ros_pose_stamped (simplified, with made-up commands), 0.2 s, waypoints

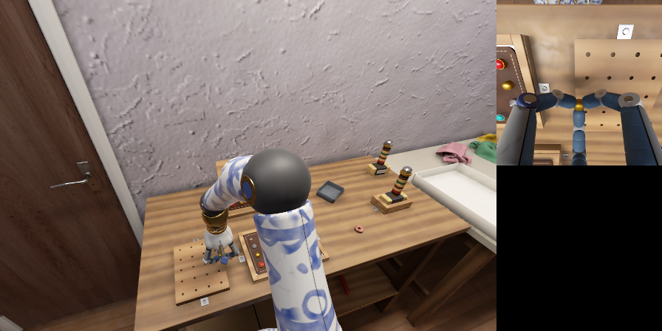R 463 74 55, -1 0 -100, 51 86 -1, 11, tips 0 -13 131, 12 6 131, -12 6 131. Base. Camera 24 123 729, 78 -26 -57, -32 -95 0
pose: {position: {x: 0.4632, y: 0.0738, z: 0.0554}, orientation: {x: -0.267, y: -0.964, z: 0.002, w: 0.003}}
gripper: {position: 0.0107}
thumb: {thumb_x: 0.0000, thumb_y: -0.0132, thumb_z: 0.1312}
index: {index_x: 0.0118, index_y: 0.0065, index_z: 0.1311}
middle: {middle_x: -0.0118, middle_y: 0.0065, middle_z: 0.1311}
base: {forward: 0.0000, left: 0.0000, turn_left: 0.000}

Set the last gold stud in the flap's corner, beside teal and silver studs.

pose: {position: {x: 0.4850, y: 0.0254, z: 0.0538}, orientation: {x: -0.268, y: -0.964, z: 0.004, w: 0.002}}
gripper: {position: 0.0000}
thumb: {thumb_x: 0.0000, thumb_y: -0.0058, thumb_z: 0.1262}
index: {index_x: 0.0009, index_y: 0.0004, index_z: 0.1233}
middle: {middle_x: -0.0009, middle_y: 0.0006, middle_z: 0.1233}
base: {forward: -0.0001, left: 0.0001, turn_left: 0.000}
